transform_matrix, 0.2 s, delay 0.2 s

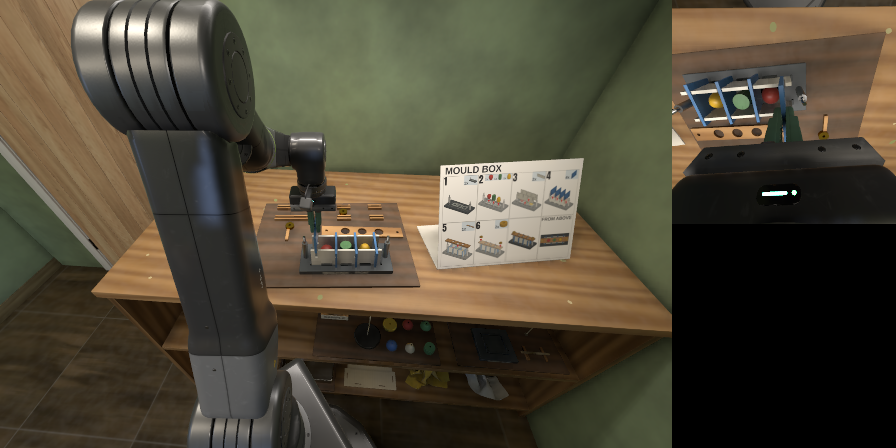R 375 -307 993, -1 0 -100, 56 83 -1, 5. Base. Head -34 42. Camera -100 -49 1489, 61 -42 -67, -57 -82 0
matrix: -0.828 0.561 -0.008 0.375 0.561 0.828 -0.001 -0.307 0.006 -0.005 -1.000 0.993; gripper: 0.005
base: 0.000 0.000 0.000
head: -0.601 0.731

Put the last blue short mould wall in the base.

matrix: -0.828 0.561 -0.008 0.375 0.561 0.828 -0.002 -0.307 0.006 -0.006 -1.000 0.975; gripper: 0.000
